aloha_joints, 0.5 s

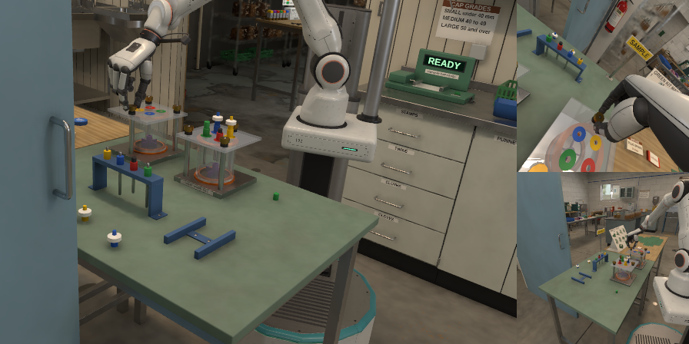R joints 76 23 102 35 46 -97, 314 -563 178, -1 -2 -100, 91 -42 0, 10, tips 20 45 177, 23 89 178, 10 64 99, -14 59 88, -31 58 80. Torso joints 540. Base. Camera 1745 92 611, -92 -16 -37, -21 97 11
[1.332, 0.401, 1.773, 0.607, 0.797, -1.687, 0.07, 0.020, 0.045, 0.177, 0.023, 0.089, 0.178, 0.010, 0.064, 0.099, -0.014, 0.059, 0.088, -0.031, 0.058, 0.080, 0.540, 0.000, 0.000, 0.000]

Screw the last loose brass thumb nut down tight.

[1.332, 0.400, 1.774, 0.606, 0.798, -1.685, 0.10, 0.009, 0.043, 0.177, 0.033, 0.090, 0.178, 0.010, 0.064, 0.098, -0.014, 0.059, 0.088, -0.031, 0.058, 0.079, 0.540, 0.000, 0.000, 0.000]
